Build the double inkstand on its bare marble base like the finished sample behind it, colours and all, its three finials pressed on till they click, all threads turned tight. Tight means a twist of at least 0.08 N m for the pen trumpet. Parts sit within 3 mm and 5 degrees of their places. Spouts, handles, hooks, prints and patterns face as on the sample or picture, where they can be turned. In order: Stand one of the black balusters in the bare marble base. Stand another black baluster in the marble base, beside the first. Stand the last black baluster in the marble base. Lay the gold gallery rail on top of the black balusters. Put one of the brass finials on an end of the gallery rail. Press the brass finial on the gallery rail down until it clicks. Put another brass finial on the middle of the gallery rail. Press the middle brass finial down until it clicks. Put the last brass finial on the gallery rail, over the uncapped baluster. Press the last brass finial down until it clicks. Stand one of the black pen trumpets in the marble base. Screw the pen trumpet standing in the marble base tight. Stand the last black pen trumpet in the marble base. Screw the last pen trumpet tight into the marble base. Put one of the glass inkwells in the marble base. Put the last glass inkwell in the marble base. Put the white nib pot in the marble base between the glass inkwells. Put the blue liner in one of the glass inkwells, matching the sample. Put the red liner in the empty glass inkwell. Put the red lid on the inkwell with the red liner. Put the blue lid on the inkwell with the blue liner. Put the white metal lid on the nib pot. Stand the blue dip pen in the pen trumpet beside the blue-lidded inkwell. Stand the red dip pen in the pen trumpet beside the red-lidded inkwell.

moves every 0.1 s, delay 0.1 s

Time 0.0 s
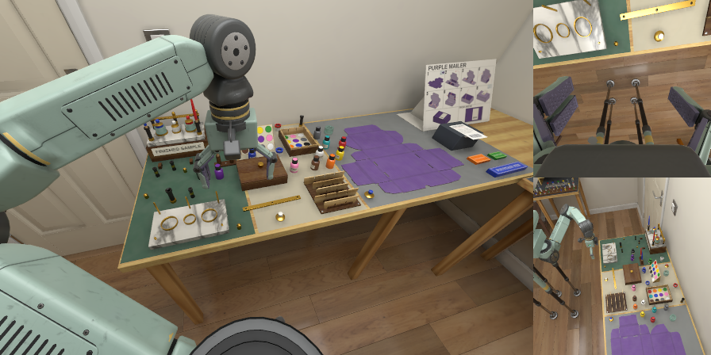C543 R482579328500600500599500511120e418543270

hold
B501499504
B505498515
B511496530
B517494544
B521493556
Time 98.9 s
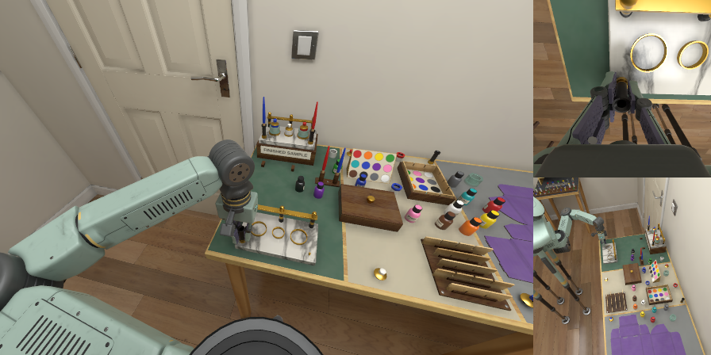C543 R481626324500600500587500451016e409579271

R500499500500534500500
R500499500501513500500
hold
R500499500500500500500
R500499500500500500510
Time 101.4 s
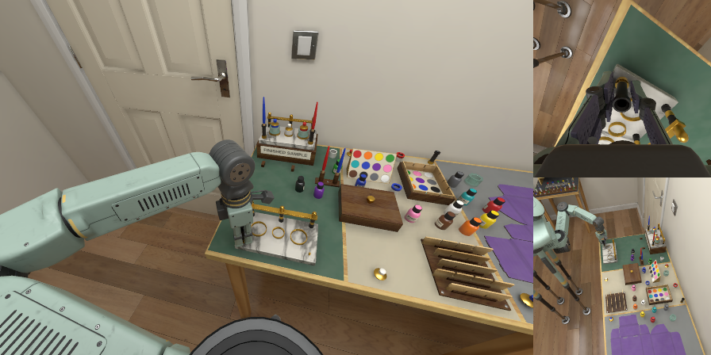C543 R481626324500600500451500587024e411560267

R500500500500444500500
R500500500500443500500
R500500500500444500500
R500500500500443500500e501496500
R500500500500443500500e498505501
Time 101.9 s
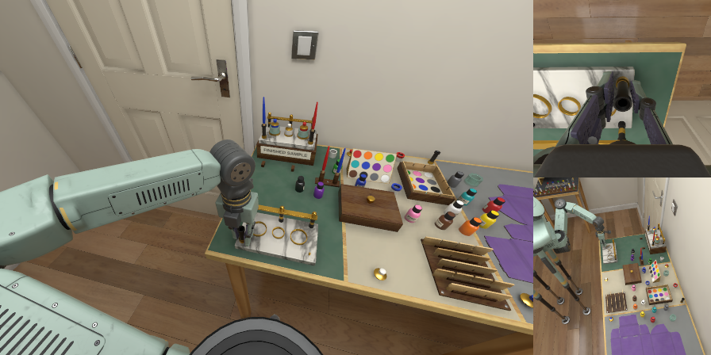C543 R481626324500600500400500493024e413552266

R500500500500444500500
R500500499500443500500e500502500
R500500500500443500500e499503500
R500500500500443500500
R500500500500443500500e502498501
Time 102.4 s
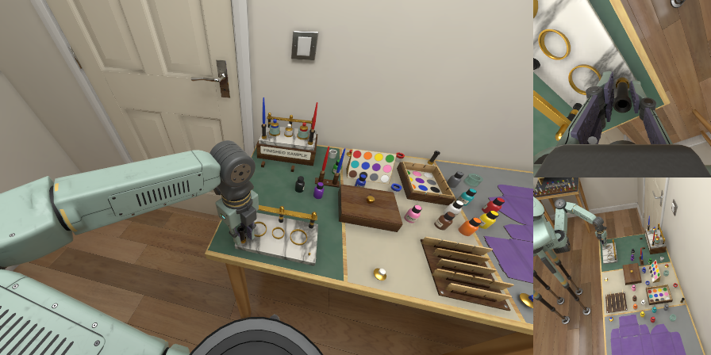C543 R481626324500600500445500417024e413551266

R500500500500443500500e499503500
R500500500500447500500
R500500500500466500500
R500500500500487500500
hold
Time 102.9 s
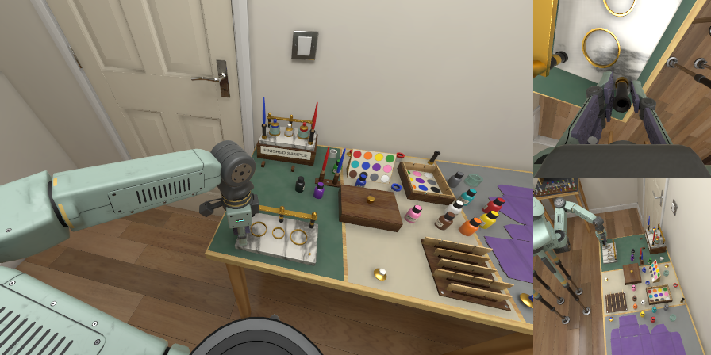C543 R481626324500600500523500403024e413550266

R500500500500500500485
hold
hold
hold
hold
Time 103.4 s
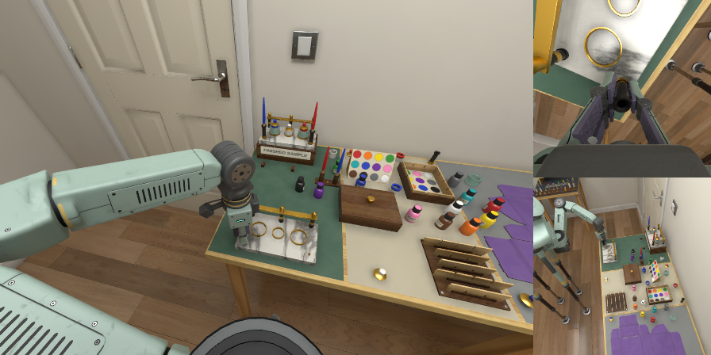C543 R481626324500600500523500403016e413550266

hold
R500500500500504500500
R500500500500522500500
R500500500500542500500e495517502
R500500500500552500500
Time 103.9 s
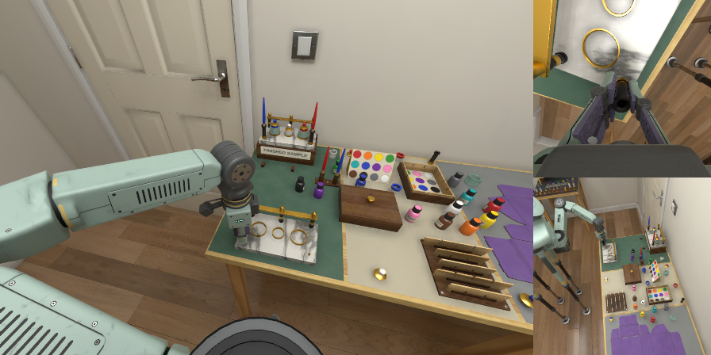C543 R481626324500600500493500400016e412553266

R500500500500555500500
R500500500500556500500
R500500501500555500500
R500500501500555500500
R501500501500554500500e497517504
